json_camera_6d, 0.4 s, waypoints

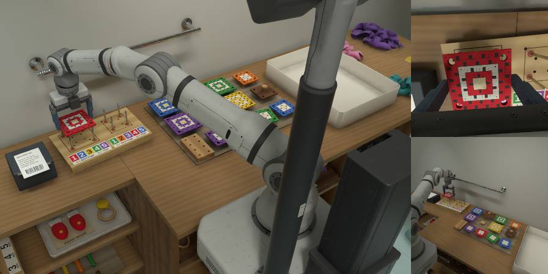R -435 -56 1431, -5 74 67, 80 -37 47, 103. Base. Camera 994, 2 -77 -64
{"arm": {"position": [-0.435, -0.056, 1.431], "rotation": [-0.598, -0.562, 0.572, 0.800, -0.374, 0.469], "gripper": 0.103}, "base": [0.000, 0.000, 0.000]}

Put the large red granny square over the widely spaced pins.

{"arm": {"position": [-0.434, -0.043, 1.441], "rotation": [-0.604, -0.566, 0.562, 0.795, -0.373, 0.479], "gripper": 0.093}, "base": [0.000, 0.000, 0.000]}
